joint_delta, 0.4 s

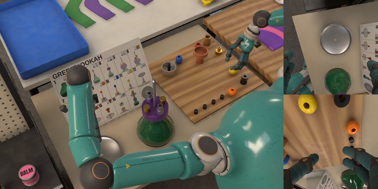R joints 101 116 -77 130 -61 54 50, 403 -292 142, 15 42 -90, -94 33 0, 42, tips 0 -30 146, 12 29 147, -12 29 147. L joints 131 103 -81 103 -70 103 10, 453 404 274, 1 0 -100, 93 -36 1, 126, tips 0 75 145, 12 -74 147, -12 -74 147. Torso joints 348. Base. Camera -228 661 1231, 53 -37 -76, -63 -78 -5

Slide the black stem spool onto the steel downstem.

R507620318502585406264500t500499500i500500500m500500500 L500499500499499500500500 B500500500
